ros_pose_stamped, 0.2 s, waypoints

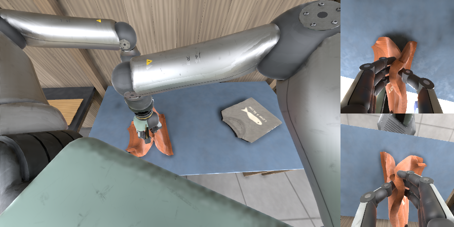R 294 195 1073, 1 0 -100, -60 80 0, 7, tips 0 -9 142, 23 8 144, 0 16 146, -23 11 145. L 452 322 1075, 0 1 -100, 61 -79 0, 6, tips 0 8 142, 23 -11 145, 0 -15 146, -23 -11 145. Base. Head 22 55. Camera 122 31 1540, 53 21 -82, 37 -93 0
right_pose: {position: {x: 0.2940, y: 0.1950, z: 1.0735}, orientation: {x: -0.317, y: 0.948, z: 0.001, w: 0.003}}
right_gripper: {position: 0.0071}
right_thumb: {thumb_x: 0.0000, thumb_y: -0.0089, thumb_z: 0.1425}
right_index: {index_x: 0.0230, index_y: 0.0082, index_z: 0.1443}
right_middle: {middle_x: 0.0000, middle_y: 0.0159, middle_z: 0.1464}
right_ring: {ring_x: -0.0230, ring_y: 0.0109, ring_z: 0.1455}
left_pose: {position: {x: 0.4517, y: 0.3223, z: 1.0747}, orientation: {x: -0.947, y: -0.321, z: -0.001, w: 0.002}}
left_gripper: {position: 0.0057}
left_thumb: {thumb_x: 0.0000, thumb_y: 0.0079, thumb_z: 0.1420}
left_index: {index_x: 0.0230, index_y: -0.0107, index_z: 0.1448}
left_middle: {middle_x: 0.0000, middle_y: -0.0155, middle_z: 0.1462}
left_ring: {ring_x: -0.0230, ring_y: -0.0110, ring_z: 0.1447}
base: {forward: 0.0000, left: 0.0000, turn_left: 0.000}
head: {pan: 0.383, tilt: 0.961}

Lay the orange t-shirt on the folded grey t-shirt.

right_pose: {position: {x: 0.2963, y: 0.1933, z: 1.0940}, orientation: {x: -0.346, y: 0.938, z: 0.001, w: 0.002}}
right_gripper: {position: 0.0000}
right_thumb: {thumb_x: 0.0000, thumb_y: 0.0100, thumb_z: 0.1321}
right_index: {index_x: 0.0230, index_y: 0.0015, index_z: 0.1413}
right_middle: {middle_x: 0.0000, middle_y: 0.0012, middle_z: 0.1409}
right_ring: {ring_x: -0.0230, ring_y: 0.0007, ring_z: 0.1413}
left_pose: {position: {x: 0.4467, y: 0.3306, z: 1.0939}, orientation: {x: -0.937, y: -0.350, z: -0.001, w: 0.002}}
left_gripper: {position: 0.0000}
left_thumb: {thumb_x: 0.0000, thumb_y: -0.0098, thumb_z: 0.1326}
left_index: {index_x: 0.0230, index_y: -0.0014, index_z: 0.1409}
left_middle: {middle_x: 0.0000, middle_y: -0.0014, middle_z: 0.1411}
left_ring: {ring_x: -0.0230, ring_y: -0.0022, ring_z: 0.1410}
